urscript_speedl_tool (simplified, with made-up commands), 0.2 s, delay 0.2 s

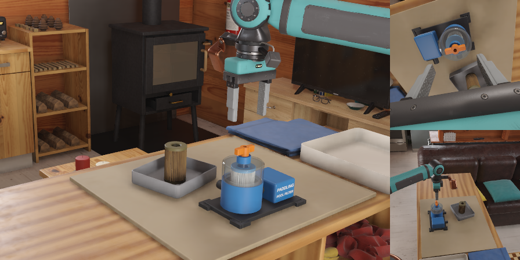R 127 340 1167, 0 100 0, -79 0 -61, 76. Camera 584, 1 31 95, 100 -4 0

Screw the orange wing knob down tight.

speedl(in_tool([0.000, 0.000, 0.000, 0.00, 0.00, 0.00]), a=5)
rq_move(79)
